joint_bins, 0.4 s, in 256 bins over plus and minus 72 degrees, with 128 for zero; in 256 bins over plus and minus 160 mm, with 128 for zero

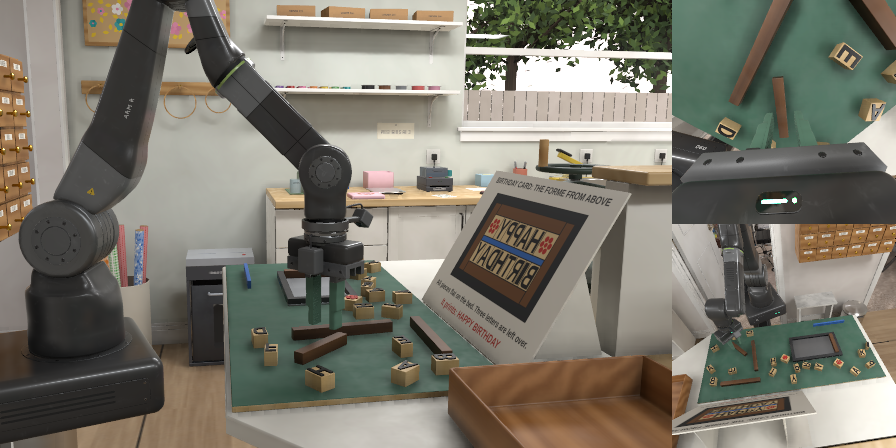R joints 27 31 104 0 45 -52, 388 -239 65, 0 0 -100, 42 -91 0, 29. Torso joints 482. Camera -27 -1054 355, 46 87 -16, 88 -47 0

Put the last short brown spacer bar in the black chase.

128 128 129 128 127 128 68 128
